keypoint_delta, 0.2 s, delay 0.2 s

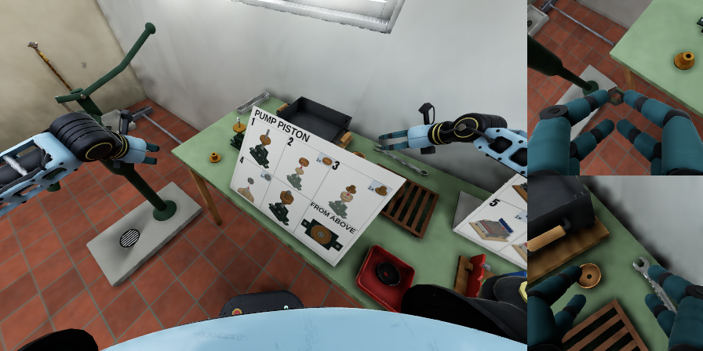R 456 441 485, -17 75 64, 97 0 25, 69, tips 19 -43 131, 19 43 131, -19 43 131, -19 -42 131. L -355 406 383, -14 81 57, 98 18 -1, 13, tips 19 15 130, 19 -14 131, -19 -9 129, -19 9 129. Base. Camera 1375, 0 80 60, 100 0 0

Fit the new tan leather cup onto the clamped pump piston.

R464551526471499470466498509t500500500i500500500m500499501r500500500 L500500500487498500513503500t500497499i499506498m500500500r500500500 B500500500
